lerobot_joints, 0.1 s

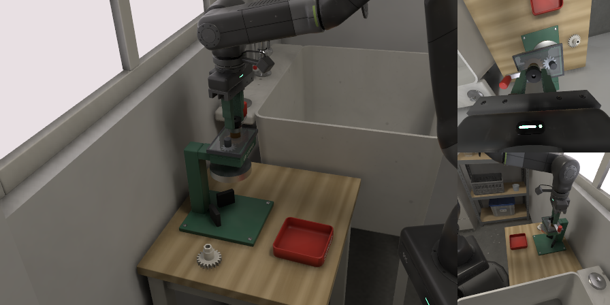R joints 23 31 71 0 78 -169, 516 -261 250, 0 0 -100, 55 84 0, 30. Torso joints 344. Camera 544 699 761, -1 -85 -53, -100 5 -7
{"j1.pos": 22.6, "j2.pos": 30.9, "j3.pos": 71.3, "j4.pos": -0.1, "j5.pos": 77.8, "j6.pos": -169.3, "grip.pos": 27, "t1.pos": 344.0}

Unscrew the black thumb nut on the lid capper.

{"j1.pos": 22.6, "j2.pos": 30.7, "j3.pos": 71.1, "j4.pos": -0.1, "j5.pos": 78.3, "j6.pos": -169.3, "grip.pos": 41, "t1.pos": 344.3}
